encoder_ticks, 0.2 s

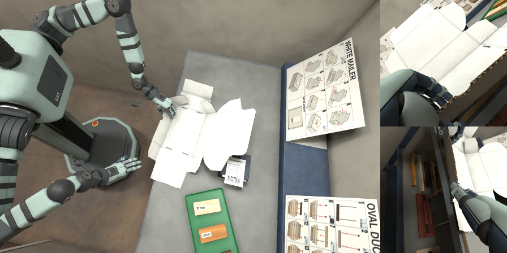R joints 157 100 22 139 60 12 -85, 353 -272 866, -1 -1 -100, 82 57 -2, 25, tips 47 87 63, 22 120 81, 4 129 86, -15 122 81. L joints 115 9 28 112 -1 43 -24, 526 10 850, 24 -29 -93, -91 27 -31, 32, tips 13 -12 104, 17 -56 105, 4 -57 105, -10 -57 102. Torso joints 698. Base. Camera 600 -412 1744, 3 38 -92, 100 4 5
3832,3182,2300,3631,2727,2186,1076,25,47,87,63,22,120,81,4,129,86,-15,122,81,3359,2152,2369,3321,2031,2541,1778,32,13,-12,104,17,-56,105,4,-57,105,-10,-57,102,698,0,0,2048

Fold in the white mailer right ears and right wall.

3832,3182,2300,3631,2727,2186,1076,25,47,87,63,22,120,81,4,128,86,-15,124,80,3359,2152,2369,3321,2031,2541,1778,18,13,-24,104,17,-53,105,4,-54,105,-10,-55,102,698,0,0,2048
